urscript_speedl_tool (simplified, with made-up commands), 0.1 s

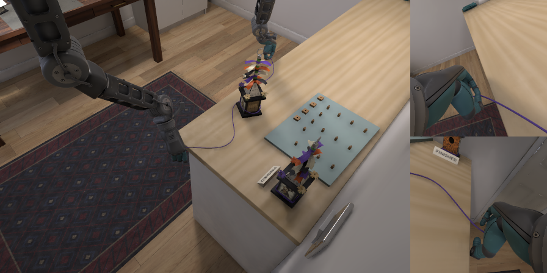R -85 844 567, 9 100 4, 39 0 -92, 19, tips 17 23 106, 17 71 108, 7 44 74, -10 40 66. L 343 812 1157, 6 97 -23, -62 -14 -77, 0, tips 17 -39 105, 20 -48 107, 7 -45 63, -10 -43 56. Base. Camera 1612, 1 79 62, 100 -1 0

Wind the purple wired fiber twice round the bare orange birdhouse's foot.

right: speedl(in_tool([0.014, -0.027, -0.025, 0.27, 0.08, -0.06]), a=5)
right: rq_move(204)
right: set_thumb([0.000, 0.000, 0.000])
right: set_index([0.000, 0.000, 0.000])
right: set_middle([0.000, 0.000, 0.000])
right: set_ring([0.000, 0.000, 0.000])
left: speedl(in_tool([0.000, 0.000, 0.000, 0.00, 0.00, 0.00]), a=5)
left: rq_move(255)
left: set_thumb([0.000, 0.000, 0.000])
left: set_index([0.000, 0.000, 0.000])
left: set_middle([0.000, 0.000, 0.000])
left: set_ring([0.000, 0.000, 0.000])
set_base([0.000, 0.000, 0.00])
